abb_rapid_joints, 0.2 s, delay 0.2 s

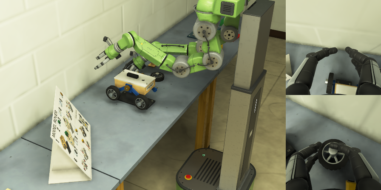R joints -18 1 40 46 39 -49 69, 654 63 49, 59 50 -64, 63 -77 -2, 19, tips 18 -37 147, 18 -2 139, -18 49 148, -18 -48 148. L joints 15 -17 71 67 30 -83 107, 649 323 260, 76 10 -64, 13 -99 0, 19, tips 18 38 146, 18 2 139, -18 -61 146, -18 61 147. Torso joints 745. Base. Camera -595 1952 1293, 43 -73 -53, -86 -51 0
T_ROB_R: MoveAbsJ [-17.7,1.4,40.2,45.7,38.9,-49.0,69.4], vmax, fine, tool0;
T_ROB_R: g_MoveTo 19.0;
T_ROB_R: Set_thumb [18.3,-37.3,146.6];
T_ROB_R: Set_index [18.4,-2.3,139.1];
T_ROB_R: Set_middle [-18.4,48.8,147.7];
T_ROB_R: Set_ring [-18.4,-47.7,147.7];
T_ROB_L: MoveAbsJ [15.1,-17.4,70.8,66.9,30.5,-83.4,106.9], vmax, fine, tool0;
T_ROB_L: g_MoveTo 19.5;
T_ROB_L: Set_thumb [18.3,37.8,146.3];
T_ROB_L: Set_index [18.4,2.3,139.2];
T_ROB_L: Set_middle [-18.4,-60.8,146.4];
T_ROB_L: Set_ring [-18.4,60.8,146.7];
Set_torso [745.5];
Set_base [0.0,0.0,0.0];

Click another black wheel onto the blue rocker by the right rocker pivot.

T_ROB_R: MoveAbsJ [-14.8,1.2,49.8,40.8,54.1,-64.9,98.3], vmax, fine, tool0;
T_ROB_R: g_MoveTo 18.5;
T_ROB_R: Set_thumb [18.3,-37.9,146.8];
T_ROB_R: Set_index [18.4,-2.4,139.0];
T_ROB_R: Set_middle [-18.4,34.1,147.1];
T_ROB_R: Set_ring [-18.4,-32.3,147.0];
T_ROB_L: g_MoveTo 19.6;
T_ROB_L: Set_thumb [18.3,37.9,146.3];
T_ROB_L: Set_index [18.4,2.4,139.3];
T_ROB_L: Set_middle [-18.4,-61.3,146.6];
T_ROB_L: Set_ring [-18.4,60.6,146.8];
Set_base [0.0,0.1,0.0];
